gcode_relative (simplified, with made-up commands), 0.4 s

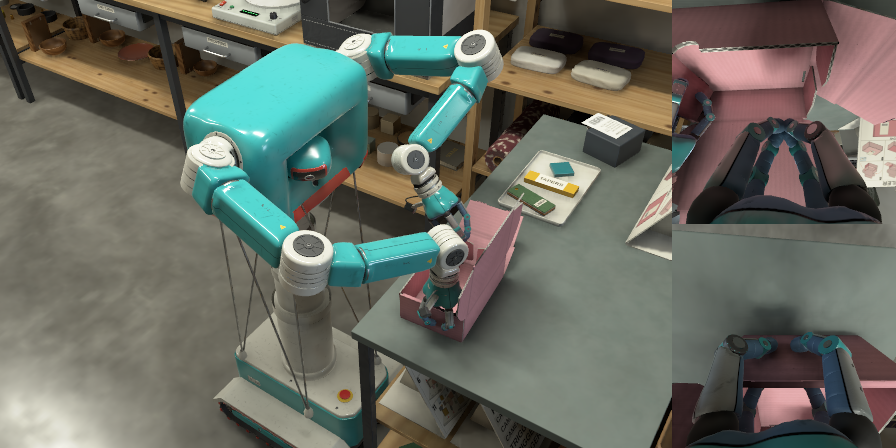R 513 -110 38, 0 0 -100, -76 65 0, 32, tips 0 -19 121, 19 0 120, 0 27 121, -26 0 121. L 460 65 125, 63 4 -78, -57 70 -43, 2, tips 0 7 124, 7 0 124, 0 -8 124, -7 0 124. Base. Camera 1001 -1045 1206, -48 59 -65, 80 59 -6

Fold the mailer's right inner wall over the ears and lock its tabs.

T1 G91 G1 X0.0 Y0.0 Z0.0 A0.0 B0.0 C0.0 S16.5
T2 G91 G1 X-11.7 Y-13.7 Z5.7 A13.8 B10.4 C-21.0 S0.5
T2 M100 (middle) 0.0 1.1 0.2
T2 M100 (ring) 1.1 0.0 0.2
